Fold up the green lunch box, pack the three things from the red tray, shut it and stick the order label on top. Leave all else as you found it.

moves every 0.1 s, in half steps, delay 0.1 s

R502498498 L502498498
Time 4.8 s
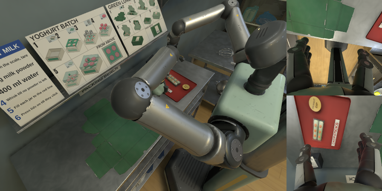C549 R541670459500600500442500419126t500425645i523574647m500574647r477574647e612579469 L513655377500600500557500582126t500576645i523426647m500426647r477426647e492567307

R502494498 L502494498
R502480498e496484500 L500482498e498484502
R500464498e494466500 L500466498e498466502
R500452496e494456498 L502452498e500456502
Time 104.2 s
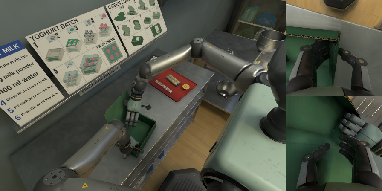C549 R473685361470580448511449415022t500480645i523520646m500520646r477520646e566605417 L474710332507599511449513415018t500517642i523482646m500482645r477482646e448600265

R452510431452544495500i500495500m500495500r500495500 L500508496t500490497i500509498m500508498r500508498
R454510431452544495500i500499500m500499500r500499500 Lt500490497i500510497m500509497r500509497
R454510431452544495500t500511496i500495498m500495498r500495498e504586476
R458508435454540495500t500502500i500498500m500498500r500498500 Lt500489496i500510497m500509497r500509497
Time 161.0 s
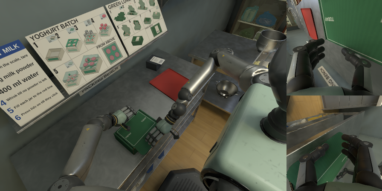C549 R506700339441565453454425454034t500477643i523528646m500528646r477528646e599624424 L472692377544567560445573459045t500529644i523466647m500466647r477466647e448612264

R500538500t500490502 Lt500513502
R492514506t500490502 Lt500515502
R485488513 Lt500516502
R477470519 Lt500517502
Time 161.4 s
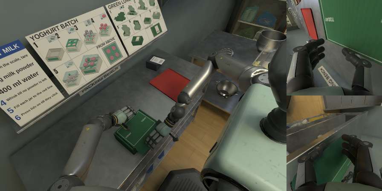C549 R506706339441566453453425454043t500467645i523528646m500528646r477528646e598627423 L472691377544567560445573459047t500530644i523466647m500466647r477466647e448612264

R473460522 Lt500517502
R479460517t500502500 Lt500518502
R487464511502498500500t500501499 Lt500518502
R485466513t500507498i500498500m500498500r500498500 Lt500519502
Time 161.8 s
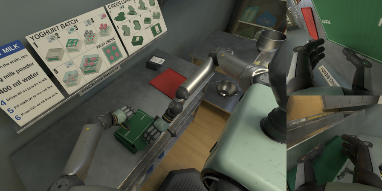C549 R503699342441565453453425454046t500465646i523528646m500528646r477528646e598623424 L471691378543567561445573459048t500532644i523466647m500466647r477466647e448611264

R479464515t500511497i500495499m500496499r500496499
R477466519500500500500t500512497i500495499m500495499r500494499 Lt500520501
R475474522498500496500t500511497i500496499m500495499 Lt500520501
R473486522493502490500m500497500r500493500 Lt500521501
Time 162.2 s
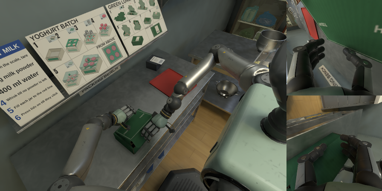C549 R500692344443566451453425454031t500474643i523523646m500523645r477528646e597618425 L471690378543567561445573460049t500533644i523466647m500466647r477466647e448611264

R475496522489504485500t500496502i500505501m500504501r500500501e476484500
R489514511487502483500e478496497 Lt500521501
R502530500487502485500r500502501e486508497 Lt500522501
R508540495491504489500e490518495
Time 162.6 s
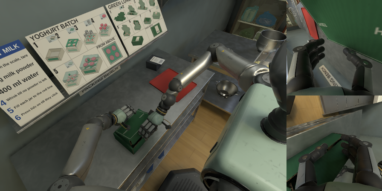C549 R499694345450567445446426460037t500472645i523527646m500527646r477529647e593617425 L471690378543567561444573460050t500534645i523466647m500466647r477466647e448611264

R506540498493504490500e492518495 Lt500521500
R500524502 Lt500521500
Rr500498500 L505520490496498496500
R494502506
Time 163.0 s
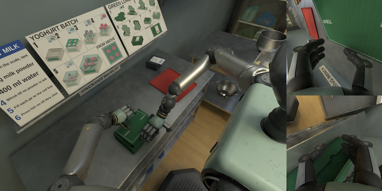C549 R501700344452567443443427462039t500471645i523528646m500527646r477529647e592620424 L471690378543566561445573460051t500535644i523466647m500466647r477466647e448611264

hold
R496498504r500497500 L505518490
R508490495 L502502494t500520501
R523480490 L499482492
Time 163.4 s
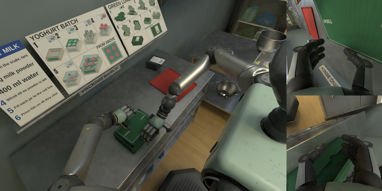C549 R501699343452567444443427462039t500471645i523528646m500527646r477528647e592620424 L471690378543566561445573459052t500535644i523466647m500466647r477466647e448611264

R545470511500496506500 L510460473496498496500t500518500
R561464538503488514500r500500499 L527446450496498494500t500511500e489468457
R568462554505486516500 L544450437498498496500t500495500
R566464562505488518500r500501500 L556464434498498498500t500486500
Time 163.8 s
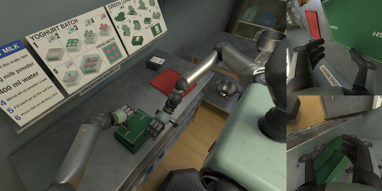C549 R513692351450565442451424457039t500471645i523528646m500527646r477527646e610615426 L476681369544567560448573456067t500551645i523466647m500466647r477466647e446605254

R559472572503494516500e600468494 L562482434t500486500
R549480583499502512500t500501500 L562498436t500490500
R538486592495514508500i500499500 L543520455
R534492598492524506500m500499500r500499500 L523538477
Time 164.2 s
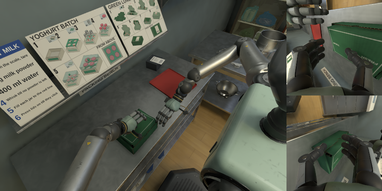C549 R523687367444560442458420457038t500471645i523528646m500527646r477528647e627610425 L488679358544567560448573456055t500538645i523466647m500466647r477466647e446605244

R533494602490528505500t500503500r500498500 L511546489
R531494604490528507500t500501500i500499500 L506546494e501516512
R529494604490528507500t500502500 L504540496e501514514
R529494602490528505500t500501500i500499500m500499500r500499500 L502528498t500501500
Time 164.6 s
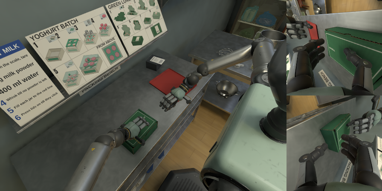C549 R529686390431553451455415472036t500473645i523527646m500526646r477526647e645608419 L490689356544567559448573456051t500535645i523466647m500466647r477466647e447609244

R531494604490528507500t500503500r500499500 L500518498
R530496600490528507500t500501500i500499500r500499500
R528496600490528507500t500502500r500499500 L494482496t500504500
R529494604490528507500t500500501i500499500m500499500r500499500 L484460495t500501500i500502500m500502500r500502500
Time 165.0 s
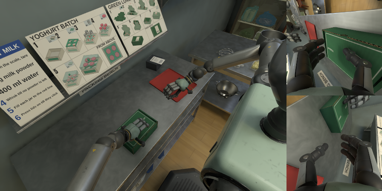C549 R536685416418546465454411491033t500475645i523526646m500526646r477525647e654606414 L490690355544567559448573455051t500534645i523466647m500466647r477466647e447611244

R529492604490528507500t500502500 L457450489t500498500i500501500m500501500r500501500
R528492600492528505500t500505499i500498500m500498500r500497500 L433456480t500494500i500502500m500502500r500503500
R529492602492530505500t500500499r500499500 L416464473498500498500t500498500i500503500m500503500r500503500
R528494600490530507500i500499500m500499500r500499500 L408474470496498494500t500496500i500505500m500505500r500505500
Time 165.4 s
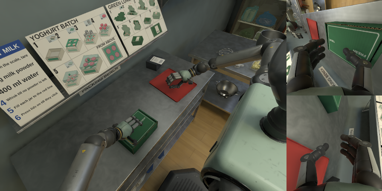C549 R542683441411540481458410507029t500477645i523524646m500524646r477523647e656606413 L477681352545567559449573455046t500532645i523468647m500468647r477468647e447605237

R526494601490528507500t500498500i500498500m500499500 L402484466491496491500i500501500m500502500r500502500e501480488
R526494595492526506500i500499500 L397492462487494487500t500493498i500503499m500503499r500504499e498480500
R516494557496516504500 L395496461485492485500t500499500i500501500m500501500r500501500e499486510
L397498460485492485500t500497500i500503500m500503500r500503500e497488522
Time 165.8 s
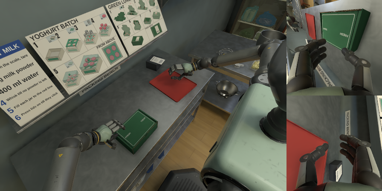C549 R546682460407536494464409520030t500476644i523523646m500523646r477523647e654607414 L454679344548568555458574447039t500528644i523471646m500471646r477472647e447601236

R502496498500502500500 L397498458485492485500t500502501i500501500m500501500r500501500e496488534
R502498496 L397498458485494485500i500501500e495488552
L397498458483494483500r500499500e495486572
Re494498504 L406498464485492485500e499490580
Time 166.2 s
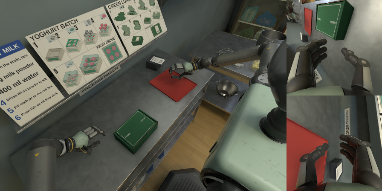C549 R546682460407536495464409520030t500476644i523523646m500523646r477523647e655608414 L431679334554567551471571436039t500529645i523472646m500472646r477473647e446598246

L442496478e501498554
R500496498 L483498491
L502502496498500500500
hold
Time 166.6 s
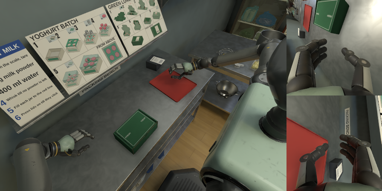C549 R546682460407536495464409520030t500476644i523523646m500523646r477523647e654607414 L423678331556567550476570433039t500529645i523472646m500472646r477472647e446598252

hold
hold
hold
R500498496
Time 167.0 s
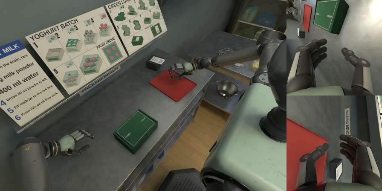C549 R546682460407536495464409520030t500476644i523523646m500523646r477523647e654607414 L423678331556567549475570433039t500529645i523472646m500472646r477472647e446598252

R498496496 L502500496
hold
L500500498
hold
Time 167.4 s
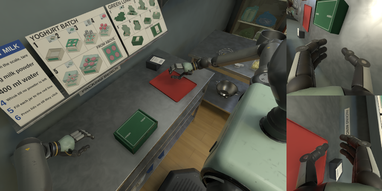C549 R546682460407536495464409520030t500476644i523523646m500523646r477523647e654607414 L423678331556567549475570433039t500529645i523472646m500472646r477472647e446598252

L502500498
B500497501
R502498496 B499490504
B499479508
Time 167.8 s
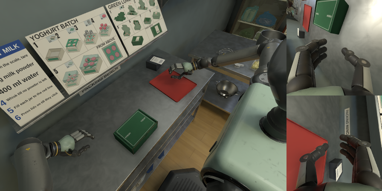C549 R546682460407536495464409520030t500476644i523523646m500523646r477523647e654607414 L424679331556567550476570433039t500529645i523472646m500472646r477472647e447598253

B498468511
B498459514
B497451518
B497444521
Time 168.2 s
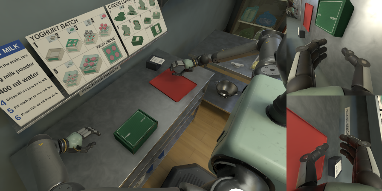C549 R550682470407536491463409518030t500476644i523523646m500523646r477523647e659607426 L432679337554567552478570432039t500529645i523472646m500472646r477472647e456598258

B497440522
B497437523
B497438523
B498439522
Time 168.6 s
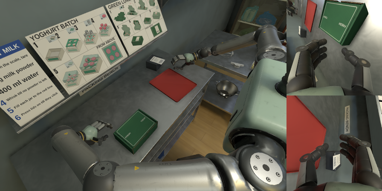C549 R555682490408536484462409516030t500476644i523523646m500523646r477523647e668607457 L449678348549567556484570430039t500529645i523472646m500472646r477472647e481598272

B498443520
B497447519
B497455517
B498464514
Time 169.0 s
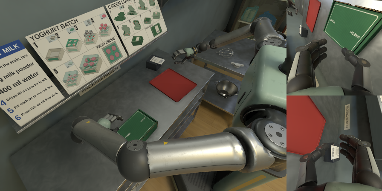C549 R559683506409536478461409514030t500476644i523523646m500523646r477523647e673607479 L461678357546567558488570429039t500529645i523472646m500472646r477472647e497598283

B499474510
B499484505
hold
hold
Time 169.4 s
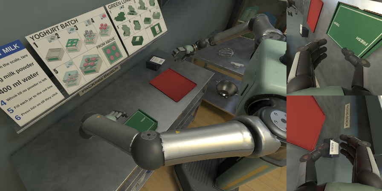C549 R560682511410536477461409513030t500476644i523523646m500523646r477523647e675607486 L464679361545567559489570429039t500529645i523472646m500472646r477472647e502598287

hold
hold
hold
R502500502
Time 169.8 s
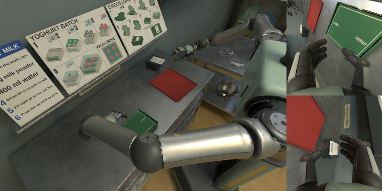C549 R559682510410536477461409512030t500476644i523523646m500523646r477523647e675607486 L464679360545567559489570429039t500529645i523472646m500472646r477472647e502598287

hold
hold
hold
R476510508498500496500
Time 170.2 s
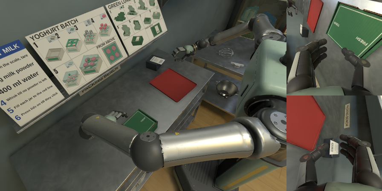C549 R559682511410536477461409513030t500476644i523523646m500523646r477523647e675607486 L464679360545567559489570429039t500529645i523472646m500472646r477472647e502598288

R453522521495502492500
R447526521495502492500
R455524519495502492500
R473518512
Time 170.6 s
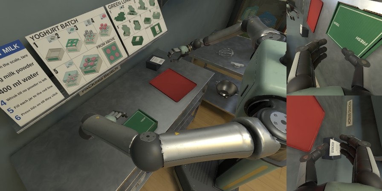C549 R550687514411539476456411516030t500476644i523523646m500523646r477523647e666610489 L464679361545567559489570429039t500529645i523472646m500472646r477472647e502598288

R486512507
hold
R500498498
hold
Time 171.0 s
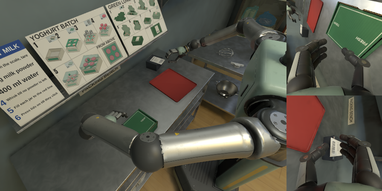C549 R547690516412540476455412517030t500476644i523523646m500523646r477523647e660613490 L464678360545567559489570429039t500529645i523472646m500472646r477472647e502598287

hold
R490518505511500517500m500501500
R481538509522498533500t500503500i500499500m500499500r500498500
R479544509522498535500t500500501r500499500
R477536512520500533500t500503500i500497500m500496500r500497500
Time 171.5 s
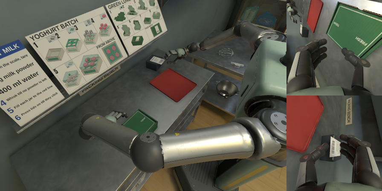C549 R545694517408532478466406509030t500476644i523523646m500523646r477523647e655619489 L464679360545567559489570429039t500529645i523472646m500472646r477472647e502598287

R477524512516502525500i500499500m500499500r500498500
R477514510511502517500t500501500r500499500
R482506507507500510500
R488502505t500503499i500499500m500499500r500498500
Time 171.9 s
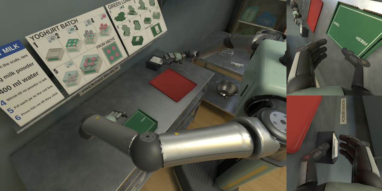C549 R538700521403515481485401497026t500478645i523521646m500521646r477520646e643639483 L464679360545567559489570429039t500529645i523472646m500472646r477472647e502598287

R494498502500502502500t500501500m500499500r500499500
R498496500t500504500i500496500m500496500r500496500
Rr500495500
Rt500504500i500496500m500496500
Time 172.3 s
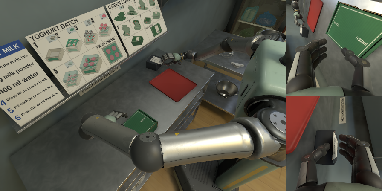C549 R537700522403514481486401497023t500480644i523520646m500520646r477519646e642640483 L464679360545567559489570429039t500529645i523472646m500472646r477472647e502598287

Rt500504500i500496500m500496500r500495500
Rt500504500i500496500m500496500r500495500
Rt500504500i500496500m500496500r500495500
Rt500504500i500496500m500496500r500495500
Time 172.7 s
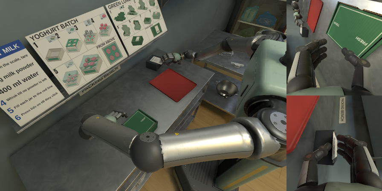C549 R537700522403514481486401497014t500484645i523515646m500515646r477513647e642640483 L464679360545567559489570429039t500529645i523472646m500472646r477472647e502598287

Rt500504500i500496500m500496500r500495500
Rt500504500i500496500m500496500r500495500
Rt500504500i500496500m500496500r500496500
Rt500504500i500496500m500496500r500497500
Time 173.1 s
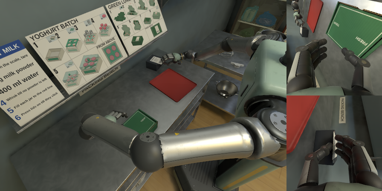C549 R537700522403514481486401497004t500489645i523510646m500510646r477506647e642640483 L464679360545567559489570429039t500529645i523472646m500472646r477472647e502598287

Rt500504500i500496500m500496500r500499499
Rt500504500i500496500m500496500r500499499
Rt500502499i500500499m500499500r500497499
Rt500504498i500500499m500498499r500496499
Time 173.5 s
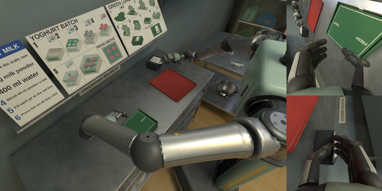C549 R537700522403514482486401497000t500492645i523505646m500508647r477506647e642640483 L464679360545567559489570429039t500529645i523472646m500472646r477472647e502598287

Rm500498498
Rt500505498i500498500m500497499r500495499
hold
Rm500496499r500495498
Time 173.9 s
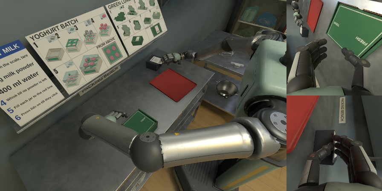C549 R537700522403514482487401497000t500492645i523505646m500508647r477505647e642640483 L464679360545567559489570429039t500529645i523472646m500472646r477472647e502598287

hold
R502488496
R506474494m500497499
R515456487496500494500
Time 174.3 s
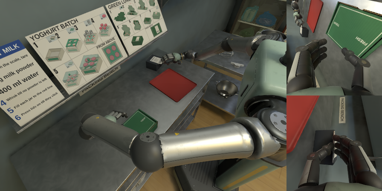C549 R537699522403514482487401497000t500492645i523505646m500507647r477504647e644637484 L464679360545567559489570429039t500529645i523472646m500472646r477472647e502598287

R522446475493500490500r500498500e548416529
R515452449495500492500m500496498e545422521
R499466420496502494500
R485480397498502496500
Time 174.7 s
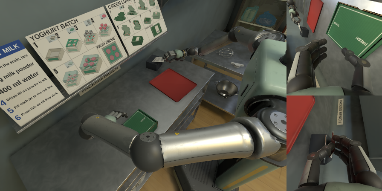C549 R540690516403518482482402500000t500493645i523504646m500508647r477502646e653624489 L464678360545567559489570429039t500529645i523472646m500472646r477472647e502598287

R481486387500504496500
R479488383498504498500
R478486381498502500500
R479488383500504498500e490498503
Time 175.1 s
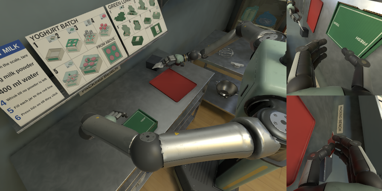C549 R536687492403520485479402503000t500493645i523504646m500508647r477502646e660617489 L464679360545567559489570429039t500529645i523472646m500472646r477472647e502598288

R476488381500504498500
R476488381498504500500
R479490385498504498500
R478488381
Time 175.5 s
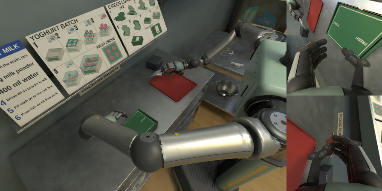C549 R531684467403521488478402504000t500493645i523504646m500508647r477502646e657619489 L464679360545567559489570429039t500529645i523472646m500472646r477472647e502598287

R479488385500504500500e448534497
R478490381498504498500e435540494
R477488385498504498500e431546488
R479490383500504498500e426558479
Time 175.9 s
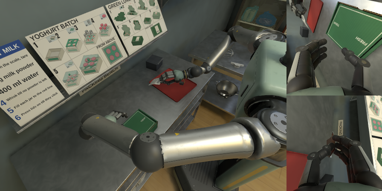C549 R526682438403523491477403506000t500493645i523504646m500508647r477502646e643629488 L464679360545567559489570429039t500529645i523472646m500472646r477472647e502598287

R479490383500504500500e420566469
R477490383500504500500e415572457
R475488383498504498500e412576443
R471490392498504496500e416570437
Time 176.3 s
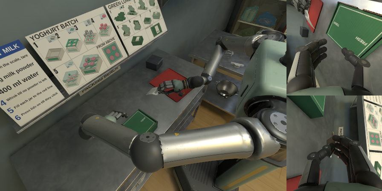C549 R521680412403524493476403507000t500493645i523504646m500508647r477502646e625644478 L464679360545567559489570429039t500529645i523472646m500472646r477472647e502598287

R465492394496504496500e415562429
R460494402494502494500e419546431
R456494409491500491500e426530437
R452494413491500489500e428518440
